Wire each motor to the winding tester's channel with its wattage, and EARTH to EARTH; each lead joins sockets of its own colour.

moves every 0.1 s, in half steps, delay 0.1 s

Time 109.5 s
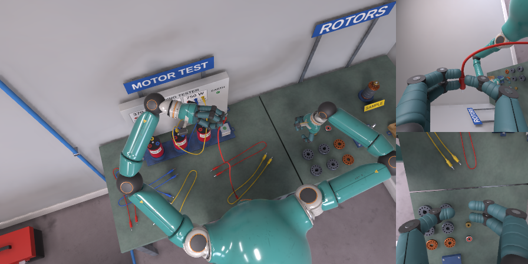C564 R601840407478598504470489595022t500480629i512519630m488519631e663784347 L509727364595509472491600502004t500512630i512491630m488490632e425767328

hold
hold
hold
hold
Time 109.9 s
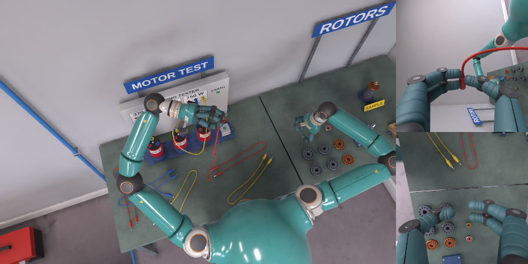C564 R601840407478598504470489595022t500480629i512519630m488519631e663784347 L509727364595509472491600502004t500512630i512491630m488490632e425767328

hold
hold
hold
hold
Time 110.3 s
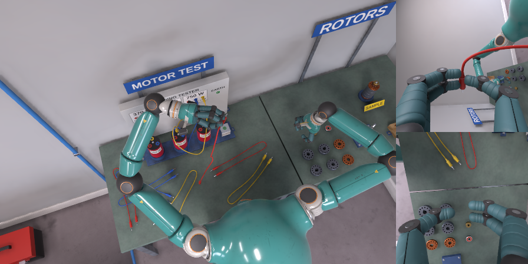C564 R601840407478598504470489595022t500480629i512519630m488519631e663784347 L509727364595509472491600502004t500512630i512491630m488490632e425767328

hold
hold
hold
hold
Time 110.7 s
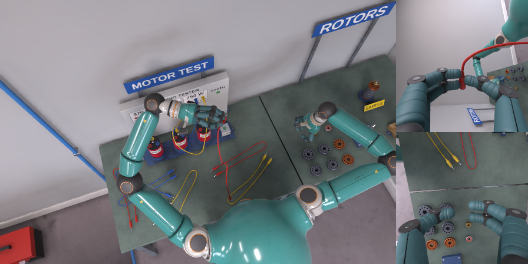C564 R601840407478598504470489595022t500480629i512519630m488519631e663784347 L509727364595509472491600502004t500512630i512491630m488490632e425767328

hold
hold
hold
hold
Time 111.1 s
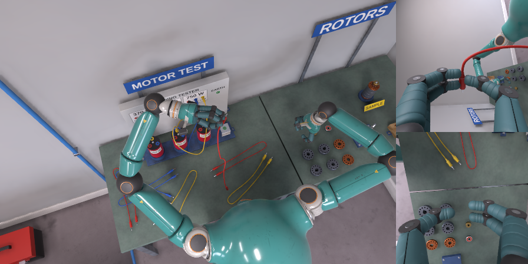C564 R601840407478598504470489595022t500480629i512519630m488519631e663784347 L509727364595509472491600502004t500512630i512491630m488490632e425767328

hold
hold
hold
hold
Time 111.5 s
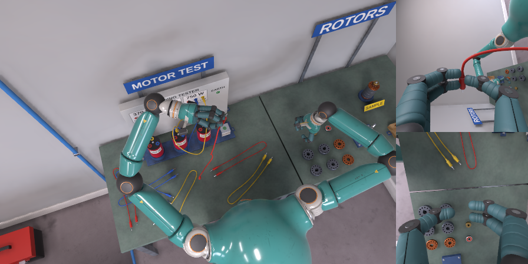C564 R601840407478598504470489595022t500480629i512519630m488519631e663784347 L509727364595509472491600502004t500512630i512491630m488490632e425767328

hold
hold
hold
hold
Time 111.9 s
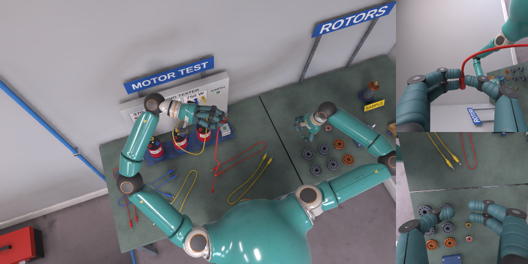C564 R601840407478598504470489595022t500480629i512519630m488519631e663784347 L509727364595509472491600502004t500512630i512491630m488490632e425767328

hold
hold
hold
hold
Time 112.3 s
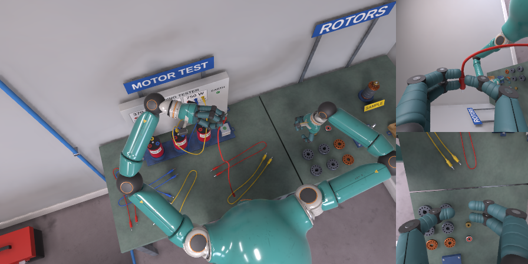C564 R601840407478598504470489595022t500480629i512519630m488519631e663784347 L509727364595509472491600502004t500512630i512491630m488490632e425767328

hold
hold
hold
L500502500
